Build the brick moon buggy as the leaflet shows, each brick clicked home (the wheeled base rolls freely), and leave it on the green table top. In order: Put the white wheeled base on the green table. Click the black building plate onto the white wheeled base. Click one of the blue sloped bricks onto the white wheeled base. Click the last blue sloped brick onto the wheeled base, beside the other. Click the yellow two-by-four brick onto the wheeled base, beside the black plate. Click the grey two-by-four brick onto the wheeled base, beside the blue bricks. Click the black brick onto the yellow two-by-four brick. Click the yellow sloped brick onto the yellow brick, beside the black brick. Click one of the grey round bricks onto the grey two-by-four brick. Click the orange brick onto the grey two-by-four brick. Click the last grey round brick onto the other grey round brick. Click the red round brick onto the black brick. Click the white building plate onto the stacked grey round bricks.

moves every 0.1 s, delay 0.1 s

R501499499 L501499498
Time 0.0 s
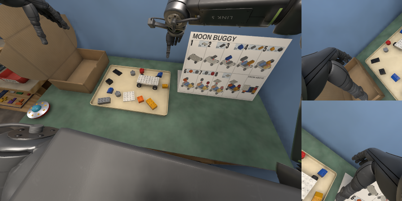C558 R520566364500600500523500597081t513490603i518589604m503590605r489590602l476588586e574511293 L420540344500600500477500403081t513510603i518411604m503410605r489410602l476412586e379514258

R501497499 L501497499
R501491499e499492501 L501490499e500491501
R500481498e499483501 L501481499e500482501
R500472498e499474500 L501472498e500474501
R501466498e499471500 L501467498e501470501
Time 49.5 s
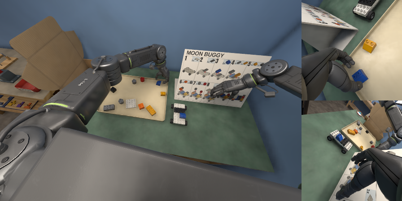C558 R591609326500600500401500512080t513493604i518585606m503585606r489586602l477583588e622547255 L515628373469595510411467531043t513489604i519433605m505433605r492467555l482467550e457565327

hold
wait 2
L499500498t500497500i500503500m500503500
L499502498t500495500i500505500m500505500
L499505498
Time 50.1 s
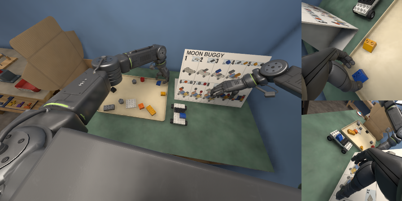C558 R591609326500600500401500512080t513493604i518585606m503585606r489586602l477583588e622547255 L515629373469594511411467531039t513487604i519435605m505435605r491467555l482467550e457565327

L499509499t500496500i500505500m500505500
L499512499t500496500i500504500
L499514499
L498512498t500491499i500504499m500504499
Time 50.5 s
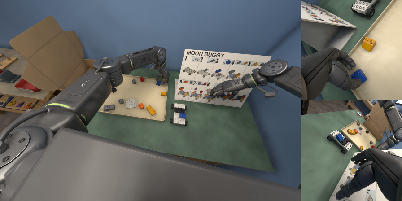C558 R591610326500600500401500512080t513493604i518585606m503585606r489586602l477583588e622547255 L515632373469594511411467531029t513482604i519440605m505440605r492467555l482467550e458567326

L498509498t500499500i500501500m500501500
L498505499t500494499i500504499m500503499
Lt500503501i500499501m500499501
hold
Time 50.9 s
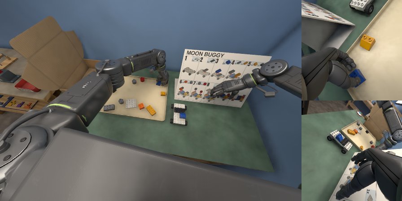C558 R591609326500600500401500512080t513493604i518585606m503585606r489586602l477583588e622547255 L515635373469594511411467531022t513477604i519443605m505443605r492467555l482467550e459568326

hold
Lt500501500
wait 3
Lt500495500i500507500m500506500
hold
Lt500495500i500507500m500506500
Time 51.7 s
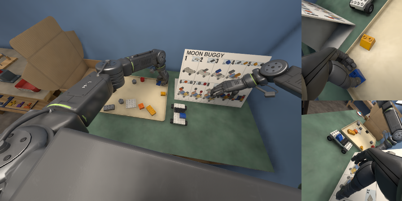C558 R591610326500600500401500512080t513493604i518585606m503585606r489586602l477583588e622547255 L515635373469594511411467531019t513477605i520446606m505446606r492467555l482467550e459569326

Lt500496500i500507500m500506500
Lt500496500i500507500m500506500
Lt499500500i500502499m500506499
Lt500495499i500504499m500502499
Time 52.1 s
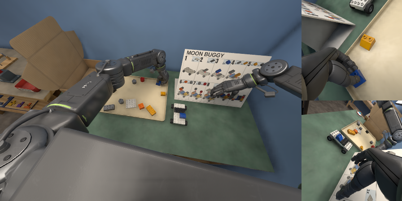C558 R591609326500600500401500512080t513493604i518585606m503585606r489586602l477583588e622547255 L515635373469594511411467531012t513476605i520451606m505451606r491467555l482467550e459569326

Lt501490497i499505498m500502498r500499499l500500499
Lt501489497r500500498l501500498
Lt501489497i499505498m500504498r500500497
Li499506498l501500498
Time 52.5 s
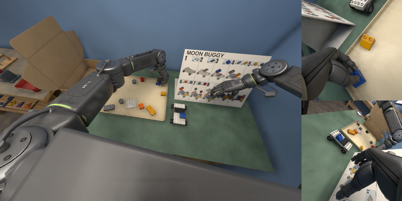C558 R591609326500600500401500512080t513493604i518585606m503585606r489586602l477583588e622547255 L515635373469594511411467531011t513474605i520452606m505451605r492466553l482467548e459569326

Lr500500498
Lr500499498l500499498
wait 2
L497493495500503500500
L494487489500507500500
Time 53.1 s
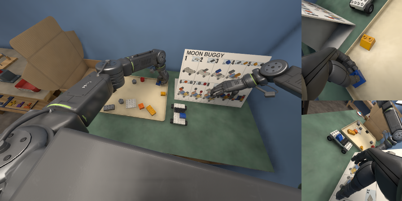C558 R591610326500600500401500512080t513493604i518585606m503585606r489586602l477583588e622547255 L515635373469594511411467531010t513474605i520452606m505451605r492466551l482466546e459568326

L490480477500515500500t502489497r500499499l500499499e472489506
L488477464501523500500t502487497i499507498m500505498r500499498e464483507
L489477447500532500500e463474507
L492478434500540500500t502486496i498508497m499506498r500499498l500500498e469471506
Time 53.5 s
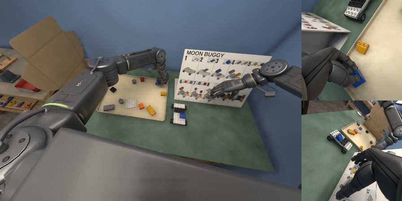C558 R591609326500600500401500512080t513493604i518585606m503585606r489586602l477583588e622547255 L513629366471594517417467545010t513474605i520452606m506451605r492465549l482465545e448563328

L499482424499545501500e482467505
L507485419499546501500e497473504
L515489418499546502500e513474503
L523492418498545501500e527481502
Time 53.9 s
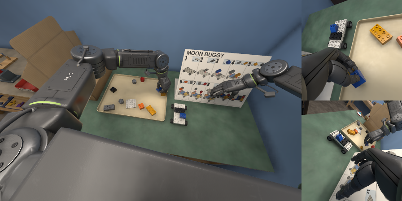C558 R592609326500600500401500512080t513493604i518585606m503585606r489586602l477583588e622547255 L514623344482594529447465578009t513474605i520452606m505451606r492464548l482466543e444554329

L530495420499543501500e540489500
L535498424499541501500e550498497
L536501434499535501500e550501495
L532504446499528501500e546505493
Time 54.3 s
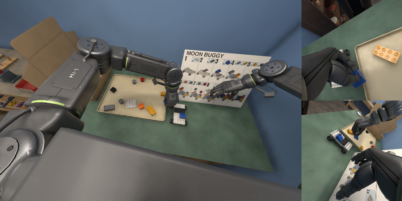C558 R592610326500600500401500512080t513493604i518585606m503585606r489586602l477583588e622547255 L524623320495594535488465593009t513474605i520452606m505451606r492464548l482466543e457552329

L524507462499519500500
L516507475500512500500
L508506486
hold
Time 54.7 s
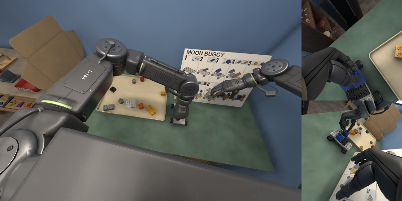C558 R591609326500600500401500512080t513493604i518585606m503585606r489586602l477583588e622547255 L531623308502594534508466594009t513474605i520452606m505451606r492464548l482466543e467552327

L501501497499501499500
hold
hold
hold
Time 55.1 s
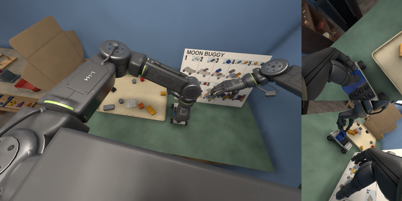C558 R591609326500600500401500512080t513493604i518585606m503585606r489586602l477583588e622547255 L532624307503594534510466594009t513474605i520452606m505451606r492464548l482466543e467553327

L499501500500502500500
L500503501500504501500e508496498
L500504501e508494498
L501504501e509491498
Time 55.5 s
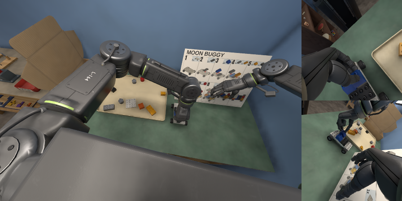C558 R591609326500600500401500512080t513493604i518585606m503585606r489586602l477583588e622547255 L533625307503594533513467593009t513474605i520452606m505451606r492464548l482466543e469553327

L500503501e504496499
Le504499499
L499502500
L499503500
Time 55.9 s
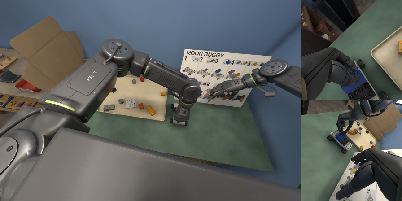C558 R591610326500600500401500512080t513493604i518585606m503585606r489586602l477583588e622547255 L533627308503594533513467593009t513474605i520452606m505451606r492464548l482466543e470552326

hold
hold
hold
L499505499500500501500
L499509500500500502500
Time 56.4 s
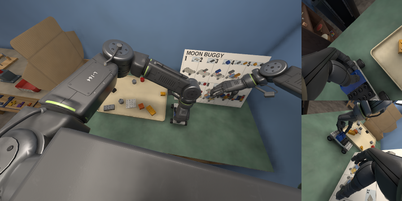C558 R591610326500600500401500512080t513493604i518585606m503585606r489586602l477583588e622547255 L533627308503594533513466593009t513474605i520452606m505451606r492464548l482466543e470552326

L499513500
L499515500500500502500t500490497i499505498m500502499
L499514500t500490497i500505498m500503498l500500501
L499512500m500502499r500501501
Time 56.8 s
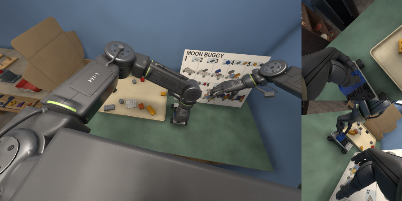C558 R592610327500600500401500512080t513493604i518585606m503585606r489586602l477583588e622547256 L533629308502594534514466593011t513478605i519455605m505454604r492464548l482466543e472554327

L499504501
L499498501
L499496501r500500501l501500501
hold
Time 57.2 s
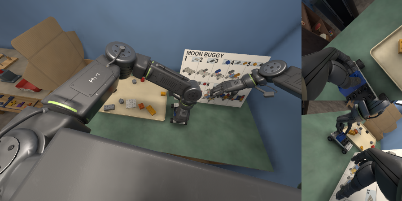C558 R591610327500600500401500512080t513493604i518585606m503585606r489586602l477583588e622547256 L533629308501594534514466593011t513478605i520455605m505454604r492465549l482466544e471553326

hold
Lt500490498i498506498m500504498
hold
hold
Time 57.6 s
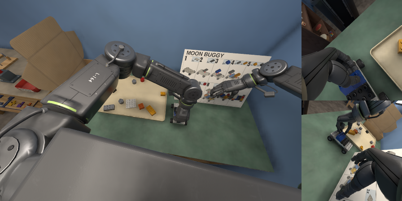C558 R591610326500600500401500512080t513493604i518585606m503585606r489586602l477583588e622547255 L533628308501594534514467593011t513476605i520453605m505453605r492465550l482466545e471553326

Lt500492499i499504499m500503499
L499499499t500497500i500501500m500501500
Lt500500499i500499500m500499500
Lt500501500i500499500m500498500
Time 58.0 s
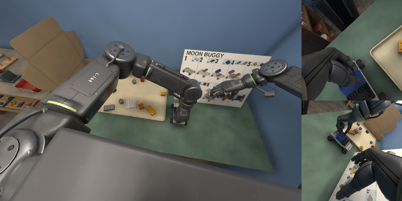C558 R591610326500600500401500512080t513493604i518585606m503585606r489586602l477583588e622547255 L533628308501594534514467593012t513477605i520453606m505453605r492465550l482466545e471553326

Lt500502500i500498500m500498500
Lt500502500i500497500m500497500
Lt500504500i500496500m500496500
L498499499i500496500m500495500r500500501
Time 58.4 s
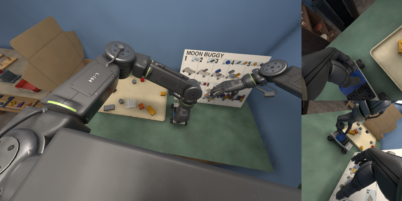C558 R591610326500600500401500512080t513493604i518585606m503585606r489586602l477583588e622547255 L533628308501594534514467593017t513479605i520450606m505450605r492465550l482466545e471553326

L498498499t500499499i500495499m500496500r500501502l500500501
L499495500t500497499m500497500r500501504l500500503
L499490500t500496499i500497500r500501504l500501504
L499486499t500498500r500501503e499490501
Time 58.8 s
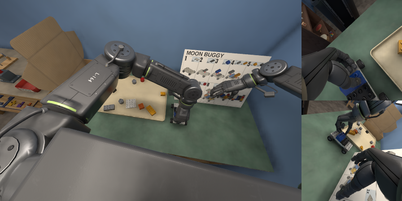C558 R591610326500600500401500512080t513493604i518585606m503585606r489586602l477583588e622547255 L533627308501594533514467593021t513479604i520445605m505445605r492466553l482466547e471553326

L499487499r500500502l500501502
Lt500499500
hold
Ll500500501
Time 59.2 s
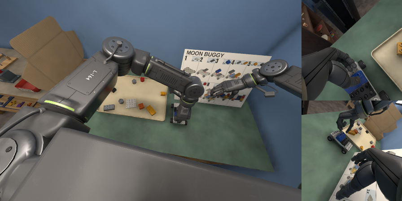C558 R591609326500600500401500512080t513493604i518585606m503585606r489586602l477583588e622547255 L533624308501594534514467593021t513477604i520444605m505444605r492466555l482467549e471550326

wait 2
Lt500501500i500499500
Lt500508502i499490502m500506497
Lt499519502i497478502m499516481
Lt500528500i495472499m500517468
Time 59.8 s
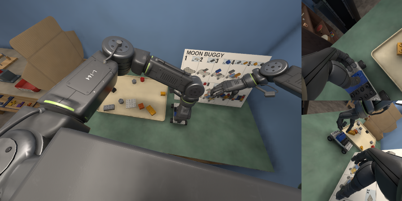C558 R591609326500600500401500512080t513493604i518585606m503585606r489586602l477583588e622547255 L533624308501594533514467593026t513482606i520438607m505448603r492466555l482467550e471550326

Lt500525497i495478496m499512467
Lm500503480
Li497495498m501500490
Lm501500494
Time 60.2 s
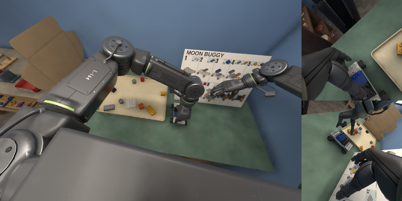C558 R591609326500600500401500512080t513493604i518585606m503585606r489586602l477583588e622547255 L533624308501594533514467593057t512509604i514414605m504464567r492466555l482467550e471550326

hold
hold
L495500501499496500500t500495501i500502500
L492500502498491500500t501490499i500507500
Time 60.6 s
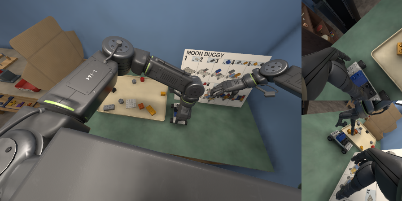C558 R591609326500600500401500512080t513493604i518585606m503585606r489586602l477583588e622547255 L533624308501594533514467593059t512510603i513412604m505464562r492466555l482467550e470550326

L486500505496483499500t501487494i500512493
L480500507495475499500t500487488i500511490
L474501510493466498500t500489488i500510487e459503508
L469501512492460497500t500489492i500510492e449502508
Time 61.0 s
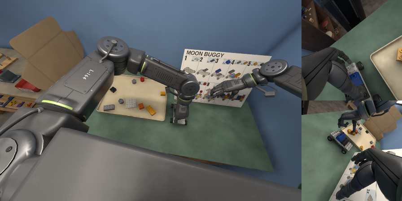C558 R591609326500600500401500512080t513493604i518585606m503585606r489586602l477583588e622547255 L529624309495596529496471595036t513494596i513427597m505464562r492466555l482467550e462551328

Re500502502 L465502513491456496500t500495498i500501500e441502505
L464502514491454495500t500496498i501503498m500500499r500500499l500500499e436502502
L463502514492454494500t500498500i501503499m500500501r499500500l501500500
L462504514493453493500t500497499i500501498m500500501
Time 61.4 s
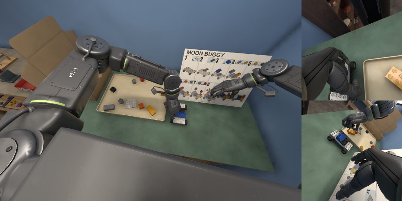C558 R591609326500600500401500512080t513493604i518585606m503585606r489586602l477583588e622547255 L518624313489598516450480585025t513486591i513434592m505464562r492466555l482467550e442551330

L462505514494453492500t500498500i500503500r500500501
L463506513494454491500t500500499i500503499m500500499
L465507511495458491500t500498500i501506499m500500498r500500498l500500498e444499482
Re499497503 L470507510497463492500t500501500i500501500m500499500r500501500l500501500e453499482
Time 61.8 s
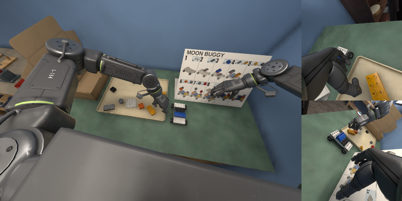C558 R592609326500600500401500512080t513493604i518585606m503585606r489586602l477583588e622547255 L507626318492600504414491550021t513484590i514437591m505464562r492466556l483467550e421551325

L476508507498470494500t500499500i500502500r500500499l500501500
L482508505499477495500i499499500m500500501r500500501l500500501
L487508503499485497500i500499500
L492507502500491498500
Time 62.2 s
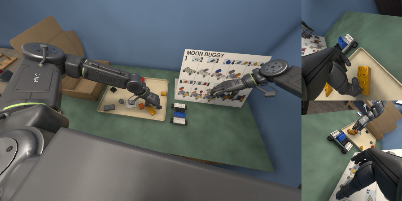C558 R592609326500600500401500512080t513493604i518585606m503585606r489586602l477583588e622547255 L500629320498600500402498520020t513483590i514439591m505463562r492466555l482468550e412552321

hold
L498503499
hold
hold
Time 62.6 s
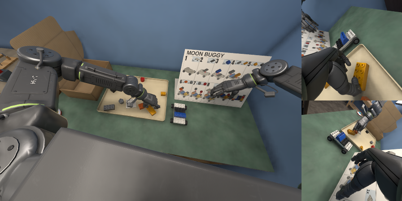C558 R592609326500600500401500512080t513493604i518585606m503585606r489586602l477583588e622547255 L499631321500600500401499514020t513483590i514438591m505463562r492466555l482467550e410553320

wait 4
L500500499
hold
hold
L501504499500500499500
L501509499
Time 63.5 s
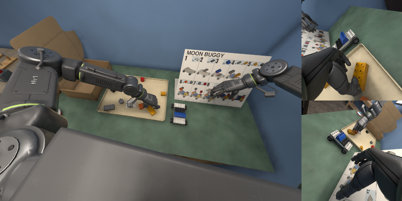C558 R592609326500600500401500512080t513493604i518585606m503585606r489586602l477583588e622547255 L499631321500600500401500514020t513483590i514438591m505463562r492466555l482467550e410553320

L501513499
L500514500
L500512499
L499509499
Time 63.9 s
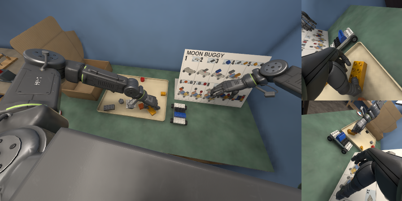C558 R592610326500600500401500512080t513493604i518585606m503585606r489586602l477583588e622547255 L499636321500600500401500514020t513483590i514438591m505463562r492466555l482467550e412556320

hold
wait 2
Lt501498501i500502501
Lt501495501i500504501
L500501499t500499500
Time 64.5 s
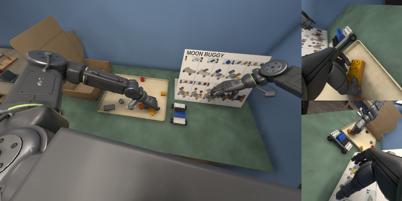C558 R592610326500600500401500512080t513493604i518585606m503585606r489586602l477583588e622547255 L499637321500600500401500514019t514482591i514439591m505463562r492466555l482467550e412557320

Lt500501500i501505501
Lt500500499i500501500
Lt501495499i501503499m500500499r500500499l500500499
Lm500500498r500500498l500500498
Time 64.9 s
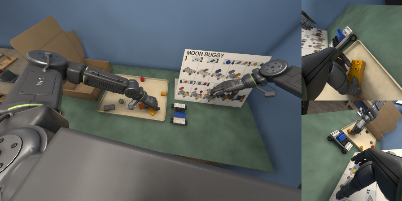C558 R592610326500600500401500512080t513493604i518585606m503585606r489586602l477583588e622547255 L499637321500600500401500514017t514482590i514442591m505463562r492466555l482467550e412557321

L499501499m500500497
Lt500496499i500503499r500500498l501500498
Lm500500498
hold
hold
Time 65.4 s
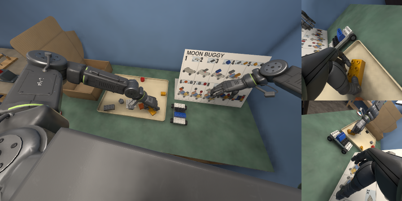C558 R592609326500600500401500512080t513493604i518585606m503585606r489586602l477583588e622547255 L499637321500600500401500514016t514481590i514441591m505463559r492466553l482467547e412557321

L503494499500498500500m500500499r500499499l500499499
L508487500500496500500
L520480502500490500500
L533475504500483500500t501495499i501506499r500500499
L550474506500475500500
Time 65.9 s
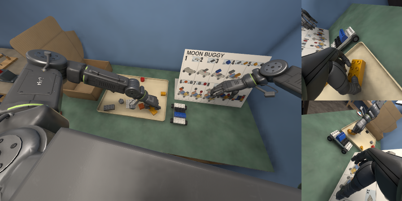C558 R592609326500600500401500512080t513493604i518585606m503585606r489586602l477583588e622547255 L503633321500600500400500508016t514481590i514441591m505463558r492466552l482466547e414556322

L563475508501468500500t500494498i501507498m500500498r500499498l500500499
L572479510501463499500t500492498i501508497
L576483511501460498500e570525513
L570490510501463498500t501490497i502510496m500499498r500500499l500499498e571524508
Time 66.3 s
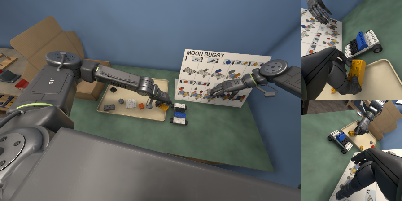C558 R592609326500600500401500512080t513493604i518585606m503585606r489586602l477583588e622547255 L522626324498600500403498475016t514481591i514442592m505463556r492465550l482466546e430563326

L559497507501469498500
L542503505501478499500t501489496i502511496m500499498r500499498
L526507502501486499500
L513507501
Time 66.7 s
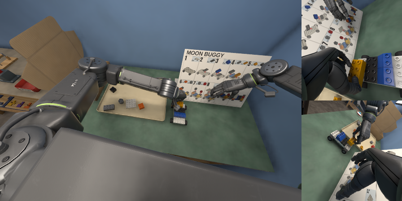C558 R591609326500600500401500512080t513493604i518585606m503585606r489586602l477583588e622547255 L540625327499600500416499446016t514481591i514442592m505462554r492464548l482465544e447569327

hold
hold
L499500499500499500500
hold
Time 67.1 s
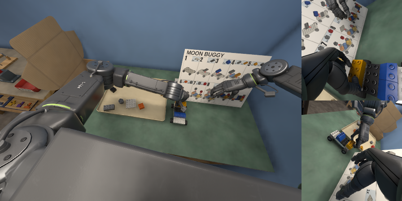C558 R591609326500600500401500512080t513493604i518585606m503585606r489586602l477583588e622547255 L542627327500600500418500442016t514481591i514442592m505462554r492464548l482465544e449570326

hold
L498500500500500499500
L498501500500500498500
L498502500
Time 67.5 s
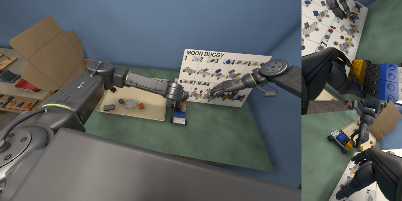C558 R591609326500600500401500512080t513493604i518585606m503585606r489586602l477583588e622547255 L542627327500600500419500442016t514481591i514442592m505462554r492464548l482465544e449570326

L498503499
hold
hold
L499501499
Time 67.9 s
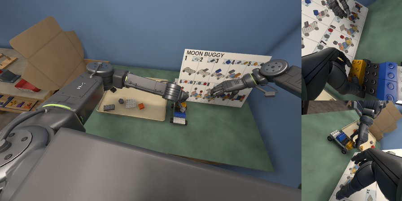C558 R591609326500600500401500512080t513493604i518585606m503585606r489586602l477583588e622547255 L542628327501600500419501442016t514481591i514442592m505462554r492464548l482465544e448571326

L499502499
L499502499
hold
hold
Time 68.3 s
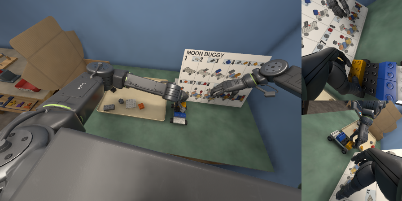C558 R591609326500600500401500512080t513493604i518585606m503585606r489586602l477583588e622547255 L542628327501600500419501442016t514481591i514442592m505462554r492464548l482465544e448571326

hold
L499507499
L498512499
L498517499
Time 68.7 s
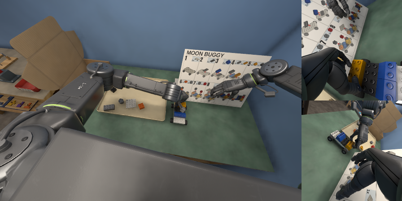C558 R592609326500600500401500512080t513493604i518585606m503585606r489586602l477583588e622547256 L542628327502600500419502442016t514481590i514442592m505462554r492464548l482465544e448572326

L498520499500500500500
L499519500
L499516499
L499507499
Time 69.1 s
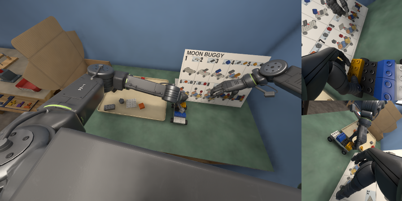C558 R592609327501600500401500512080t513493604i518585606m503585606r489586602l477583588e623547257 L543630328503600501419503442017t514481589i514440589m505462554r492464548l482465544e449573326

L499500499
L499498500e501495502
hold
hold
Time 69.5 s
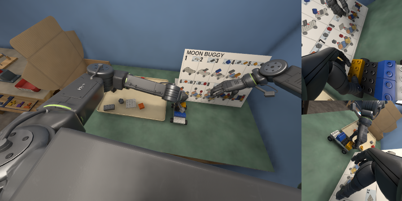C558 R592609327500600500401500512080t513493604i518585606m503585606r489586602l477583588e622547255 L542629327502600500419502442017t514481590i514442591m505462554r492464548l482465544e448572326

hold
hold
hold
hold
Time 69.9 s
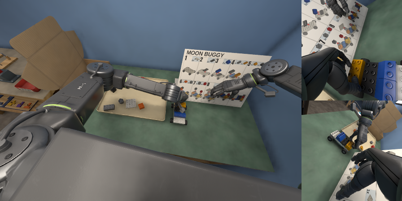C558 R591609326500600500401500512080t513493604i518585606m503585606r489586602l477583588e622547255 L542629327502600500419502442016t514481591i514442592m505462554r492464548l482465544e448572326

hold
hold
L499500499t501491497i501509497m500500499r500500499l500500499
Lt500497499i500503499
